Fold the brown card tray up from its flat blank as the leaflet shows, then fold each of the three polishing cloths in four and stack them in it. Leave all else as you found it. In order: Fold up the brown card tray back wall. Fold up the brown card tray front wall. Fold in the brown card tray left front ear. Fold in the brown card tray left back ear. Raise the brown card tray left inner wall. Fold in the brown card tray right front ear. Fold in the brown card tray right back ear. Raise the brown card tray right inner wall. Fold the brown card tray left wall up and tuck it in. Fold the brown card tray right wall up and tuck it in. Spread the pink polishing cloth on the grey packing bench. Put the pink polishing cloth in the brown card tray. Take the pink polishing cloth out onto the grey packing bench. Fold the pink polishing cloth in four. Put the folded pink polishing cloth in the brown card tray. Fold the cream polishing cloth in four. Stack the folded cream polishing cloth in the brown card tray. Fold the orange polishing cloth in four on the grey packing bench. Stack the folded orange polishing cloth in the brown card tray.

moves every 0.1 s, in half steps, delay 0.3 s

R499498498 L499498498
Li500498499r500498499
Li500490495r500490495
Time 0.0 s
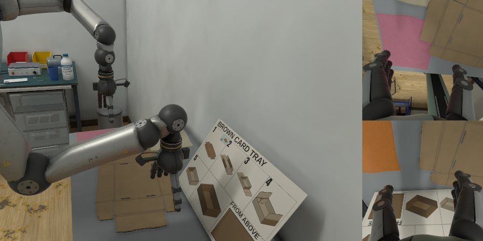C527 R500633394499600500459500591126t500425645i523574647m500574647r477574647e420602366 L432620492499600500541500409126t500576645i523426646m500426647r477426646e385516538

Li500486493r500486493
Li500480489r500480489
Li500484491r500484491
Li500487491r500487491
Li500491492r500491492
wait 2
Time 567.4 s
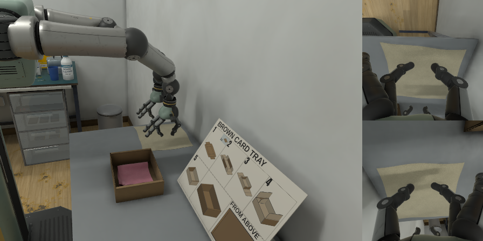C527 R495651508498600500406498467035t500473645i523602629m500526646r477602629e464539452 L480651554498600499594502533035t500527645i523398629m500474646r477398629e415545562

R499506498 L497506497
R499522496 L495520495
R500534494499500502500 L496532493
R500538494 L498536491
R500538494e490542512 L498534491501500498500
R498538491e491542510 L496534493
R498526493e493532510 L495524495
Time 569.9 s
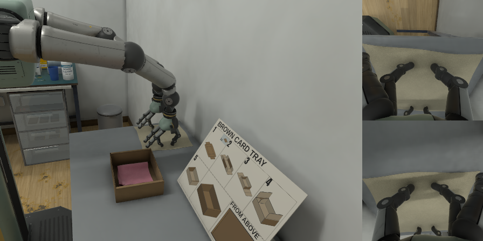C527 R496664507498600500406498467034t500474644i523602629m500526646r477602629e462551455 L480665552499600500594501533034t500527644i523398629m500474646r477398629e416555555

Rt500504500m500496500 L494506498t500496500m500505500
Rm500496500 Lt500495500m500505500
R495508496t500503500m500496500 Lt500495500m500506500
R495506496t500503501m500496500 L492504498
Rt500503501m500496500 Lt500496500m500505500
Rt500503501m500496500 L494506498t500496500m500505500
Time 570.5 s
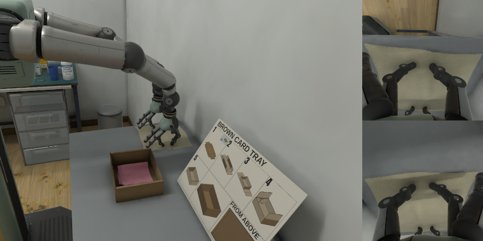C527 R497664507498600500406498467025t500477644i523602629m500520646r477602629e462551455 L481665552499600500594501533023t500522645i523398629m500481647r477398629e416555555

Rt500504500m500496500 Lt500496500m500505500
Rt500504500m500496500 Lt500496500m500505500
Rt500504500m500496500 L492504498m500504500
Rm500496500 Lt500497501m500504501
Rt500503501m500496500 Lt500497501m500504501
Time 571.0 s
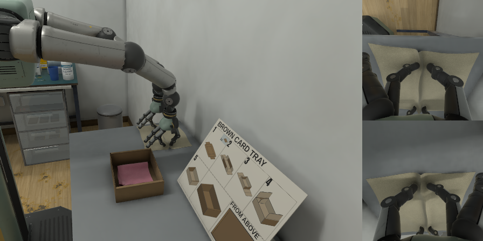C527 R497664507498600500406498467015t500482644i523602629m500515646r477602629e462551455 L481665552499600500594501533011t500516644i523398629m500488646r477398629e416555555

Rt500503501m500496500 L494506498t500497501m500504501
Rt500503501m500496500 Lt500496500m500505500
Rt500504500m500496500 L494506498t500495500m500506500
R494508498t500504500m500496500 Lt500499500m500502499
Rm500496500 Lt500495498i500501501m500508496r500501501
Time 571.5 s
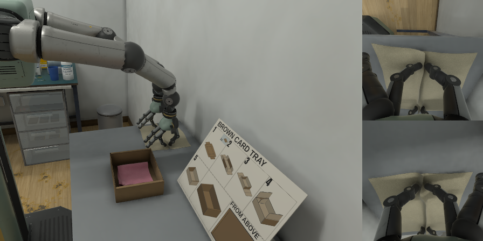C527 R497664507498600500406498467004t500487644i523602629m500509646r477602629e462551455 L481665552499600500594501533002t500513645i523398629m500493647r477398629e416555555

Rt500503501m500496500 L494506500t500492497i500503503m500513494r500505504
Rt500498501m500495500 Lt500491497i500506505m500514494r500506505
R495506496t500502499i500500501m500496498r500500501 Li500506505r500506505
Rt500506498i500497503m500490496r500497503 Li500506505r500506505
Rt500509497i500494505m500488494r500494505 Lt500492497i500506505r500506505
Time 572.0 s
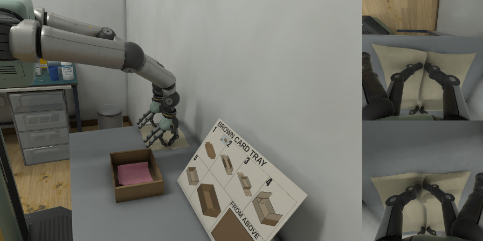C527 R497664507498600500406498467000t500489645i523602629m500507647r477602629e461551455 L480665552499600500594501533001t500512645i523400631m500493647r477401632e416555555

Rt500508497i500494505r500494505 L494506498i500507505r500507505
Ri500494505r500494505 Li500507504
Ri500494505r500494505 Li500507504
Ri500493505r500493505 L494504498i500507504r500503502
Ri500493505r500493505 Li500507504r500504502
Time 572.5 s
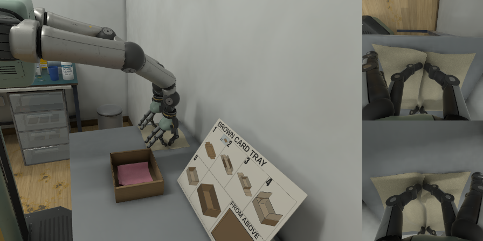C527 R497664507498600500406498467000t500489645i523596635m500506647r477596635e462551455 L481665552499600500594501533001t500512645i523411639m500493647r477411640e416555555

Ri500493504r500493504 Li500507504
Ri500493504r500493504 L494506500i500507503
Lr500504502
Ri500494503r500494503 Lr500504502
Lr500504502
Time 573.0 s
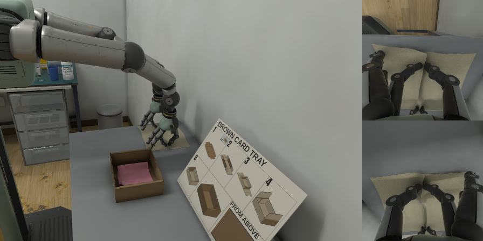C527 R497664507498600500406498467000t500489645i523587641m500506647r477587641e462551455 L480665552499600500594501533001t500512645i523419644m500493647r477415642e416555555

R495508496i500496502r500496502 Lr500504502
Ri500496502r500496502
Lr500503501
hold
hold
R495502496i500499500r500499500 L494498498
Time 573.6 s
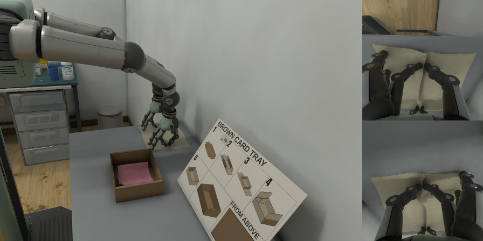C527 R497664507498600500406498467000t500489645i523579645m500506647r477579645e462551455 L480665552499600500594501533001t500512645i523423645m500493647r477422645e416555555

R495494496 L494492498
R496482499 L496480501
R496468499 L496468501
R496456499 L494456500
R494450498 L494448498
R496446499 L496446499
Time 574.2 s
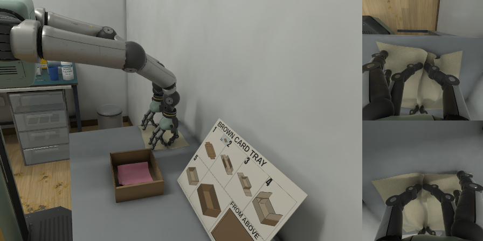C527 R496662507497600499406497467000t500489645i523577645m500506647r477577645e463548453 L481662552498600499594502533000t500511645i523423645m500494647r477422645e416552558

R498448499 L496448501
R497452497 L496450499
R496454499 L494454498
R494456498 L494458498
R494456498 L494456498
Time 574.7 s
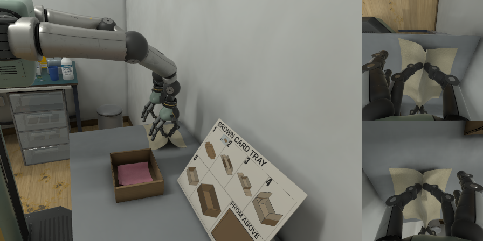C527 R496649507497600500406497467000t500489645i523578645m500506647r477578645e465539449 L480649552499600499594502533000t500511645i523423645m500494647r477422645e415542563

R497456497 L494456500
R496460499 L494460498
R496474499 L494476498
L496490499
hold
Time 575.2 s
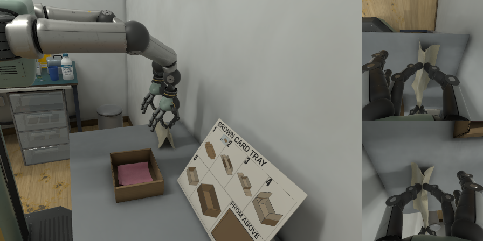C527 R496636507497600500406497467000t500489645i523578645m500506647r477578645e466532447 L480636552498600499594502533000t500511645i523423645m500494647r477422645e413535567

hold
hold
hold
hold
hold
